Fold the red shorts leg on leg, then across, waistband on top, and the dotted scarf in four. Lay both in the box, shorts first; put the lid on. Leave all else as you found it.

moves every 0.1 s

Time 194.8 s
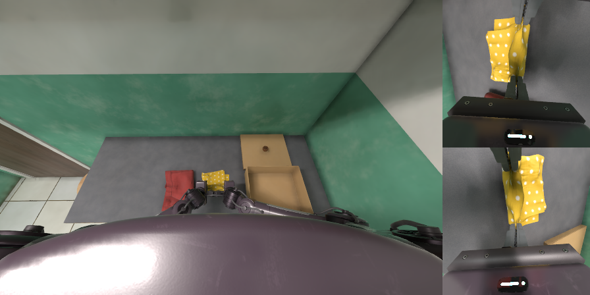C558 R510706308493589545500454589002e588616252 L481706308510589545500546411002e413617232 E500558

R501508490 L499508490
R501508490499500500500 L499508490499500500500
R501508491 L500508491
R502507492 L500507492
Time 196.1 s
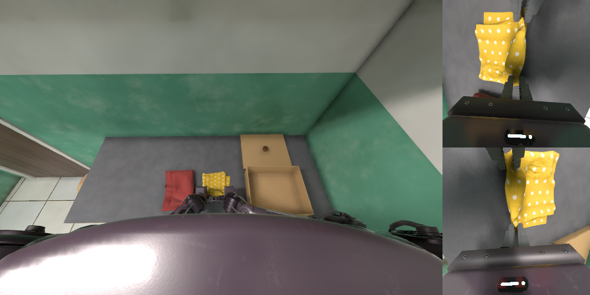C558 R511710303493589544500456590007e587617250 L481711303510589544501544410012e414617230 E500558

R500498498 L500498499
R500498497 L501498498
R500498495499500500500 L501498495
R500499492 L500499491499500500500
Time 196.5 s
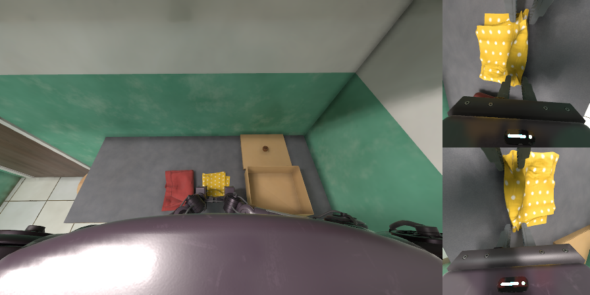C558 R511710302493590544500456590022e588617250 L481710302510589544500544410022e414616230 E500558

R500499489499500500500 L500499488
R499499485 L500499485499500500500
R500499483499500500500 L500499483499500500500
R500499483499500500500 L500499484499500500500
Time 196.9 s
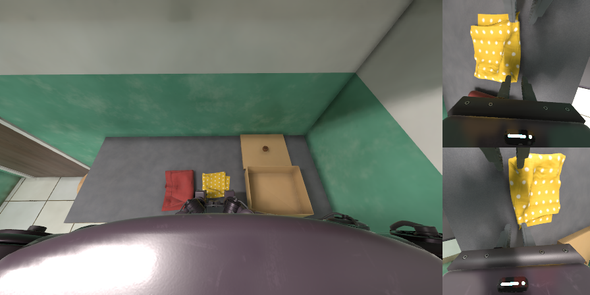C558 R511710296493590542500458591022e589617248 L481709296510590542501542409022e412615228 E500558

R500498485499500500500 L501499485499500500500
R501498488499500500500 L501498487499500500500
R501495490498500500500 L500495490498500500500
R501491491497500500503 L500492491497500500503
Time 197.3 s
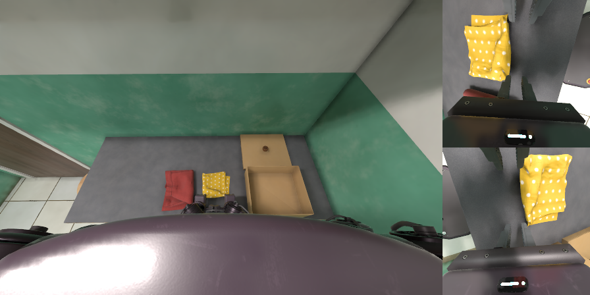C558 R511708291493591540500460592022e591616247 L481708291510591540501540409022e410614226 E500558

R501488492497500500500 L499487492497500500500
R501485493497500500500 L499484493497500500500
R501484495497500500500 L499484495497500500500
R501485496497499500505 L498485496497500500503
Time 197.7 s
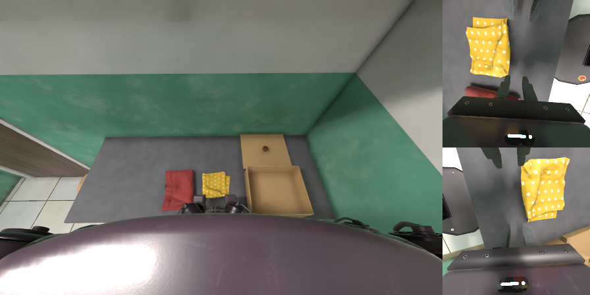C558 R511702288493593536500464593025e594615245 L480702288510593536501536407025e407612224 E500558

R500487498497494498500 L497487498497499501500
R499489500497488495504 L495488500497498501500
R498489503497486494500 L492489500497498501500
R498490505497486495504 L489490501497498500505
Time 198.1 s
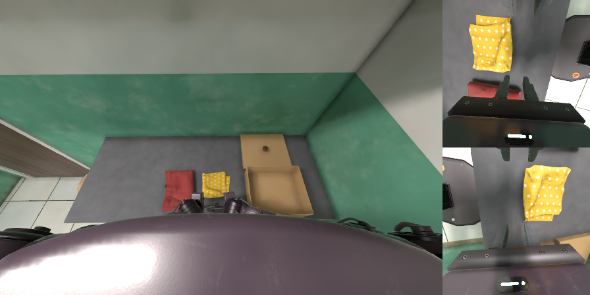C558 R511697289494595530484469594034e595614245 L478697288509595532502531405028e405611222 E500558

R496491506497486495500 L487491502497498500500
R496490507497486495504 L485491502497498501500
R496491508497486495500 L484490503497498501500
R496492509497486495504 L484491503497498501504
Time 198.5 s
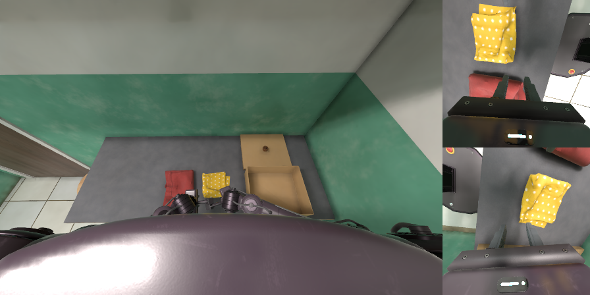C558 R509693292495597524462476589042e591616243 L472693289507596527505527404033e404609218 E500558

R496493509497486494500 L484492503497498500500
R496494509497486495504 L484493503497498500503
R496495509497486495500 L486493503497498501500
R496496508497486495504 L487494502497498501500
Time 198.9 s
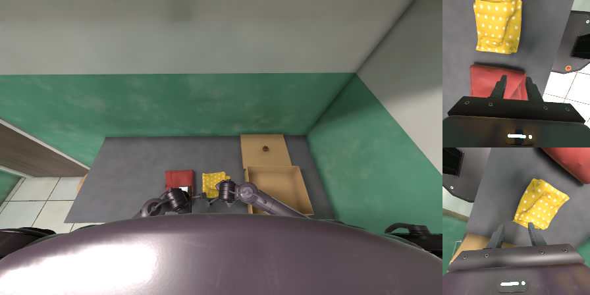C558 R507691297498598519441484579050e584620243 L465690291506597523508522403040e407609213 E500558

R495497507497485496500 L488495502498498501500
R494498507497484498504 L489495502499498501500
R495498507497484499500 L490495502499498501500
R495498507497484499505 L490495501499498501500
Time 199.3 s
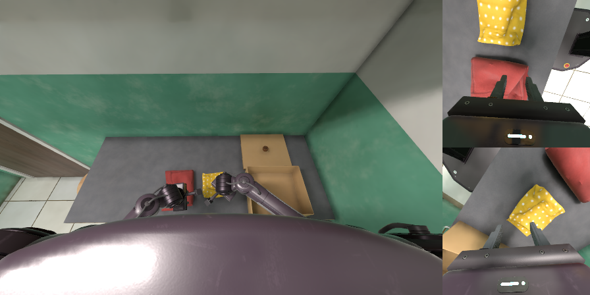C558 R505690300498599514424490564058e577622244 L460688292504598520511520403040e410610210 E500558

R494499506497484498500 L491495502499498501500
R494498507497484498504 L491495502
R494498507498485499500 L490496502500498500500
R493499507498485499504 L490496501499498501503
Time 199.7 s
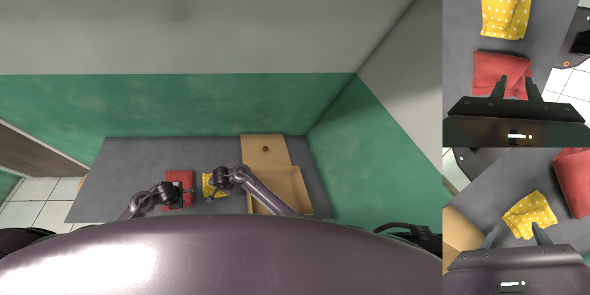C558 R502689303498600509410494543067e570623247 L455686293503598520513519403040e413610207 E500558

R493499507497484499500 L491496501499498501500
R494498507497484499505 L492496501500498501500
R494499506497484498500 L492497501500498501500
R493499507497484498504 L492498501499498501500
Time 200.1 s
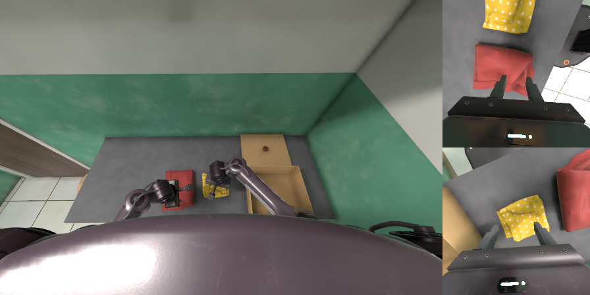C558 R499689307499600504402498520076e562622252 L451684294501598519516518403043e415611206 E500558

R492499507497484499500 L492498501
R493499506497485499500 L493498501499499501500
R497499504498491499500 L497499500
L500500500500499500500
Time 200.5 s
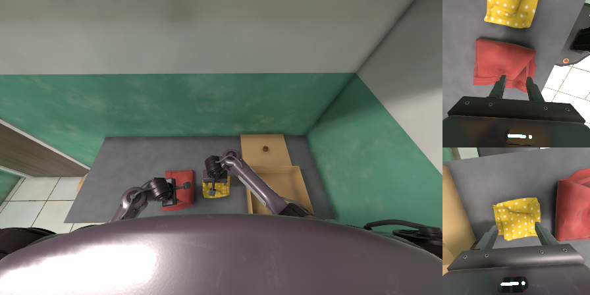C558 R496689310500600499400500500080e556621257 L448684295500599517517517403043e419612205 E500558

R501499499 L501499499
hold
hold
L501500499
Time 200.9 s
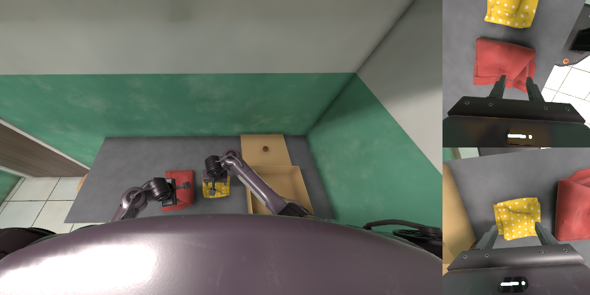C558 R496689310500600499400500500080e556621257 L448684295500598517518517403043e419612206 E500558

hold
hold
R502500499
hold
hold
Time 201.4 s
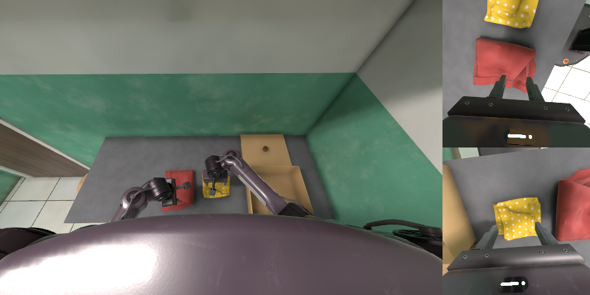C558 R496689310500600499400500500080e556621257 L448684295500598517518517403043e419612206 E500558

hold
B500503500
B500513500
B500526501
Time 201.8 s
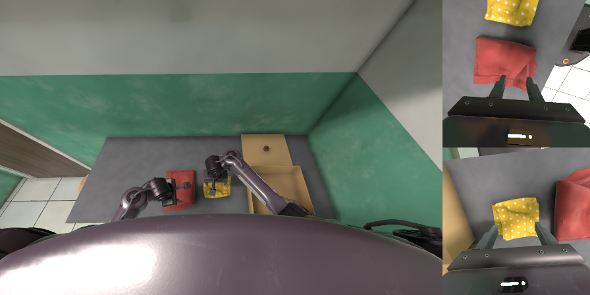C558 R495689310499600499400499500080e555621257 L447684295499599517518517403043e418612206 E500558

B500538501
R494499499 B501545501
B501548501
B500546501
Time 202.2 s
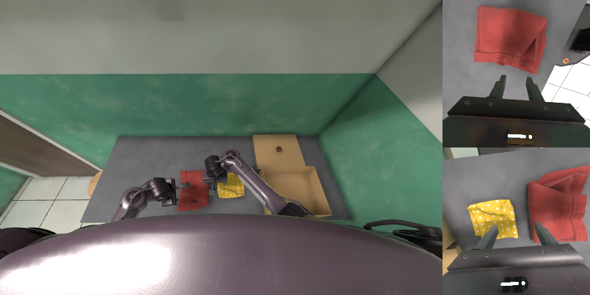C558 R496689310500600499400500500080e560621257 L448684295500599517518517403043e423612206 E500558

B500539501
B500528501
B500515501
hold
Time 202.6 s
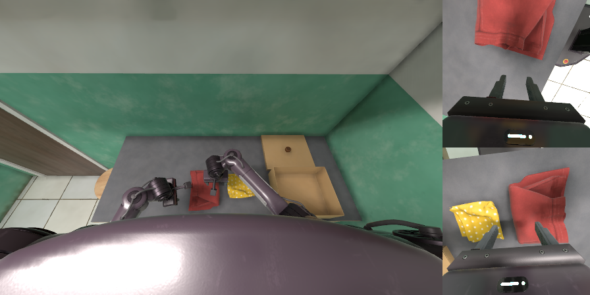C558 R498689310500600499400500500080e559621257 L450684295500598517518517403043e421612206 E500558

hold
hold
hold
hold
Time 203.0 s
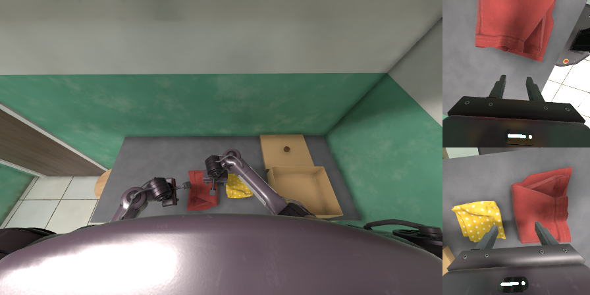C558 R496689310500600499400500500080e555621257 L447684295500598517518517403043e418612206 E500558

hold
hold
hold
hold
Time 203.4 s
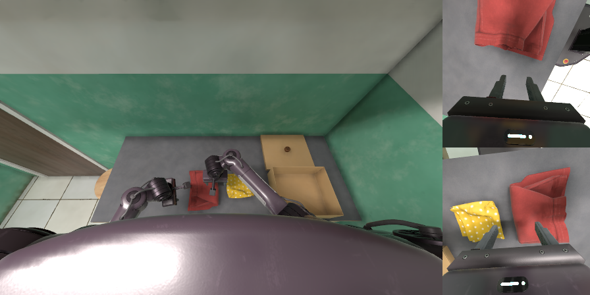C558 R496689310500600499400500500080e556621257 L448684295500599517518517403043e419612206 E500558

hold
R500507500500500501497
R499516501500499501496
R500518502500499502500
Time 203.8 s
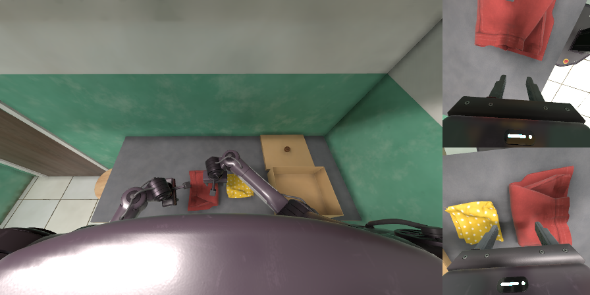C558 R496693310500600499400500499080e558620260 L448684295500598517518517403043e419612206 E500558

R501517502
R501516502501499502500
R501515501501499502496
R500514500
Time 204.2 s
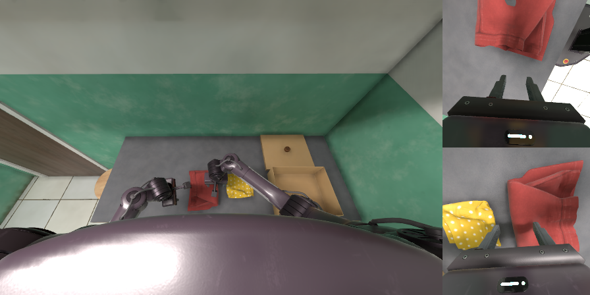C558 R496701311497600500400497498072e561619263 L448684295500598517518517403043e419612205 E500558

R500513500500499502500
R500511500
R501510500501500502500
R501509500
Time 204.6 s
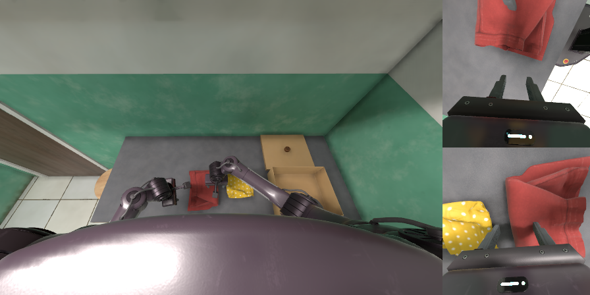C558 R495706311494600500400494497072e562618265 L448684295500599517518517403043e419612205 E500558

R502509499500500501497
R500507499
R500507499
R501507499
